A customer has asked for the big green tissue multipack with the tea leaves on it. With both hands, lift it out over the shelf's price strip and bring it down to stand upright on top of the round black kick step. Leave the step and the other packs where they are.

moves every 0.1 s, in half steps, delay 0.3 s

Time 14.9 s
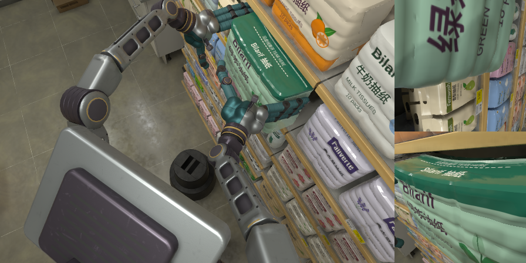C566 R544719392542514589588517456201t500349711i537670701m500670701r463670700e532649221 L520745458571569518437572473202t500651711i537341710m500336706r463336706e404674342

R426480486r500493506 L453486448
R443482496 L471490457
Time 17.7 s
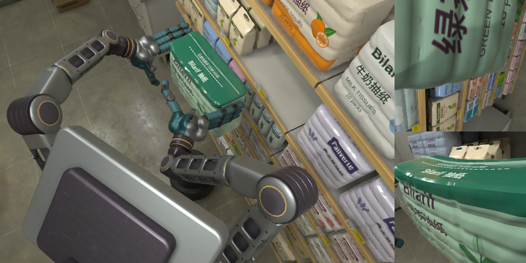C566 R491755402526515595595516472201t500349711i537669701m500670701r463670701e544668287 L457781462567569527442572461202t500651711i537340710m500336706r463336706e374675338

R461584511499476491500 L473590465520502510500
R464584508500476493500 L477590465519502513500
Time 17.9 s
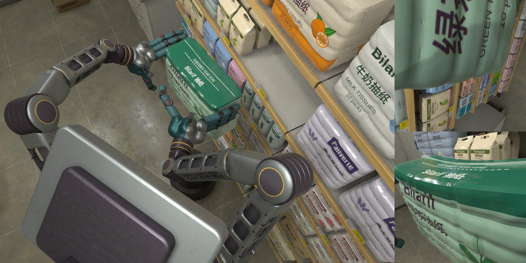C566 R488765403522514597596517476201t500349711i537669701m500670701r463670701e545676297 L451791462566569530444572459202t500651711i537340710m500336706r463336706e371677339

R467586506501476492500 L480592462519502513500e467528512
R469588505501476492500 L485594462518502512500
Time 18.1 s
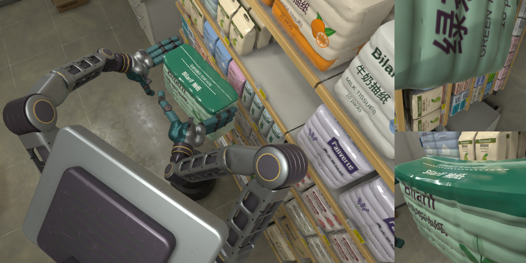C566 R485776403518514597597516480201t500349711i537669701m500670701r463670701e545684306 L446802461565569533445572457202t500651711i537340710m500336706r463336706e367680340

R472586505501478492500 L485594459518502512500
R471586504500478493500 L487592458519502513500
